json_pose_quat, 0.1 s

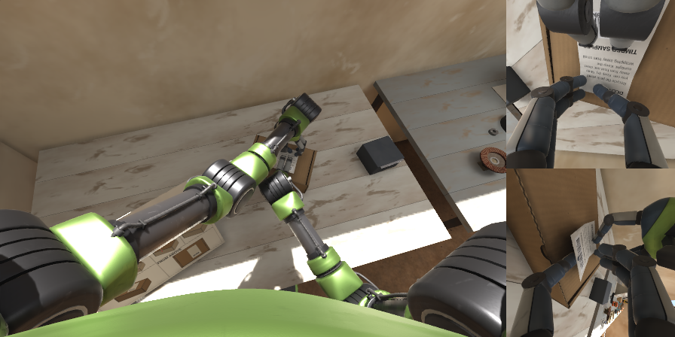R 493 -101 118, 84 -26 -48, 46 -14 88, 29, tips 0 -26 146, 12 20 146, -12 20 146. L 569 -138 96, -8 -29 -95, 27 91 -30, 9, tips 0 12 144, 12 -14 146, -12 -15 147. Base. Camera 93 1 902, 44 1 -90, 2 -100 0
{"right": {"position": [0.493, -0.101, 0.118], "rotation": [0.408, 0.693, 0.512, 0.303], "gripper": 0.029, "thumb": [0.000, -0.026, 0.146], "index": [0.012, 0.020, 0.146], "middle": [-0.012, 0.020, 0.146]}, "left": {"position": [0.569, -0.138, 0.096], "rotation": [0.020, -0.144, -0.978, 0.152], "gripper": 0.009, "thumb": [0.000, 0.012, 0.144], "index": [0.012, -0.014, 0.146], "middle": [-0.012, -0.015, 0.147]}, "base": [0.000, 0.000, 0.000]}

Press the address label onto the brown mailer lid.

{"right": {"position": [0.488, -0.100, 0.119], "rotation": [0.407, 0.694, 0.512, 0.302], "gripper": 0.036, "thumb": [0.000, -0.031, 0.145], "index": [0.012, 0.022, 0.146], "middle": [-0.012, 0.023, 0.147]}, "left": {"position": [0.568, -0.137, 0.088], "rotation": [0.023, -0.143, -0.977, 0.154], "gripper": 0.027, "thumb": [0.000, 0.030, 0.149], "index": [0.012, -0.015, 0.147], "middle": [-0.012, -0.014, 0.147]}}
